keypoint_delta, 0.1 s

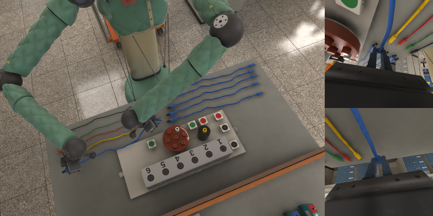R -505 1027 179, -48 84 -24, 45 0 -90, 16. L -87 1011 404, 44 85 29, -56 1 83, 13. Base. Camera 1952, -5 90 43, 100 6 0

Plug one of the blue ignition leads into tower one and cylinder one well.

R536470485534516498520516528 L537469506477514483466514507 B500500500
